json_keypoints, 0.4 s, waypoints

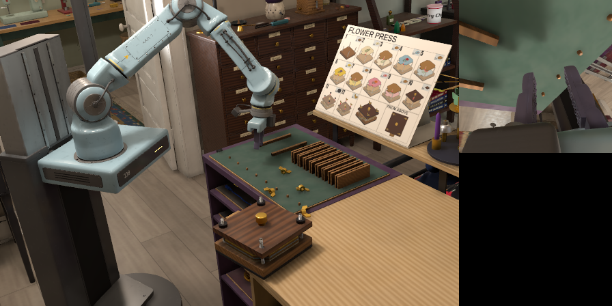R 499 247 72, -8 -14 -99, 10 -99 13, 30. Base. Camera 1143 -1207 788, -42 80 -42, 90 42 -10
{"arm": {"points": [508.7, 263.6, 190.6, 496.3, 271.4, 68.9, 501.5, 221.8, 75.6]}, "base": [0.0, 0.0, 0.000]}

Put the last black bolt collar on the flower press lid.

{"arm": {"points": [392.8, 312.7, 168.0, 413.1, 302.5, 47.5, 401.4, 255.2, 60.1]}, "base": [0.1, 0.0, 0.000]}
